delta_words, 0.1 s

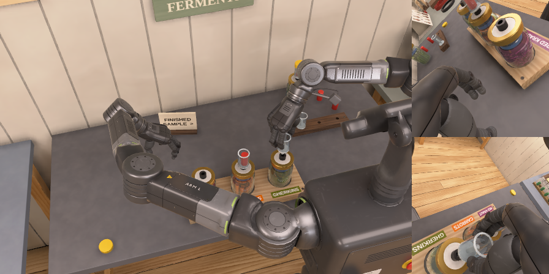R 194 913 784, 0 100 -1, -72 -1 -69, 28, tips 15 24 124, 24 67 125, 6 66 125, -10 43 56, -22 42 51. L -191 1006 818, 1 100 -1, -100 1 -9, 53, tips 15 -13 124, 24 -81 125, 6 -81 125, -10 -40 66, -22 -39 60. Base. Camera 1134, -4 75 66, 100 5 0

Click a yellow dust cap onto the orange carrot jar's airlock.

R right 0 close 15t501520494i498488497m500491497r500500500l501499500 L left 27 down 25 away 21 ccw 19 open 1t500501500m500500500r500500500l500500500 B500500500
